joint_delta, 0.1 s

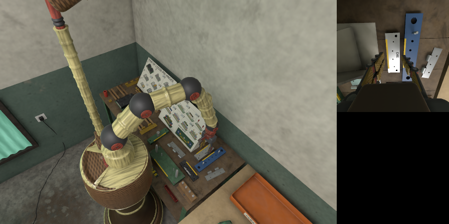R joints 3 43 30 84 0 22 -16, 615 -25 891, 1 0 -100, 24 -97 0, 56. Torso joints 416. Base. Camera 24 -596 2173, 29 58 -76, 91 -42 3

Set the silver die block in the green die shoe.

R501510503495497494501500 B500500500
